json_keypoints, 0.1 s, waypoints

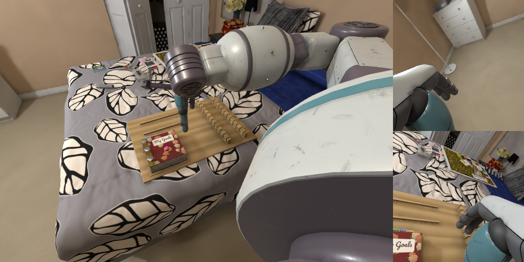R 471 -474 904, -1 0 -100, 43 -90 0, 102, tips 21 -3 153, 34 119 155, 9 119 155. L 788 338 1075, 0 0 -100, -100 0 0, 119, tips 22 14 152, 30 -130 154, 6 -130 154. Base. Head -60 45. Camera 199 -71 1306, 35 -61 -71, -87 -50 0
{"right": {"points": [471.6, -473.9, 1024.2, 444.5, -419.2, 904.2, 496.7, -529.6, 904.2], "thumb": [21.0, -3.3, 153.5], "index": [34.1, 119.4, 154.9], "middle": [9.3, 119.0, 154.7]}, "left": {"points": [787.7, 337.7, 1194.7, 718.3, 337.6, 1074.6, 857.3, 337.6, 1074.7], "thumb": [21.5, 13.7, 151.9], "index": [29.9, -129.6, 153.6], "middle": [5.8, -130.1, 154.5]}, "base": [0.0, 0.0, 0.000], "head": [-1.048, 0.784]}

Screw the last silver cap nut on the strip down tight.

{"right": {"points": [472.2, -473.5, 1023.0, 442.9, -413.4, 903.1, 499.1, -534.2, 902.8], "thumb": [21.0, -10.6, 153.0], "index": [33.6, 125.1, 154.9], "middle": [9.3, 126.5, 154.6]}, "left": {"points": [787.9, 338.5, 1193.2, 718.5, 338.5, 1073.2, 857.5, 338.5, 1073.2]}, "base": [0.4, -0.6, -0.001], "head": [-1.046, 0.785]}
